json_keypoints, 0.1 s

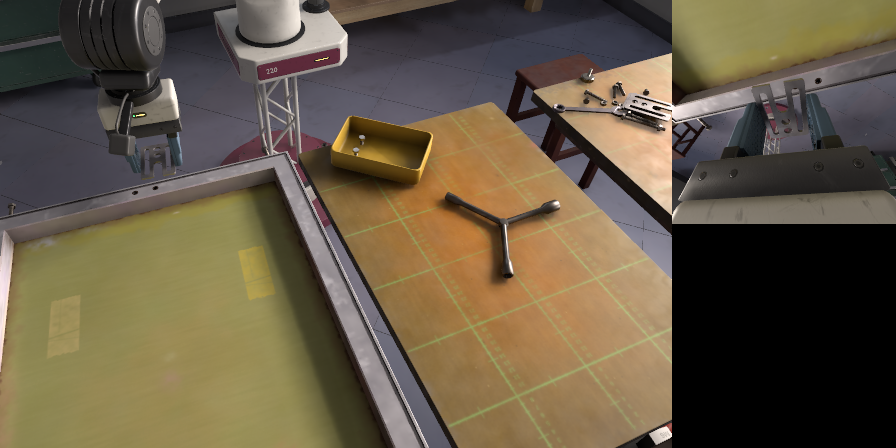R 872 -415 89, 6 -1 -100, -13 -99 0, 47. Camera 1507 -395 602, -61 25 -75, 38 92 0
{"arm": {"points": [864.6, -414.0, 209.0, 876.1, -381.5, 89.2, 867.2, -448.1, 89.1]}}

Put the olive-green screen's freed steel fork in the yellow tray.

{"arm": {"points": [873.2, -362.9, 216.0, 885.5, -335.4, 96.4, 873.6, -391.3, 96.0]}}
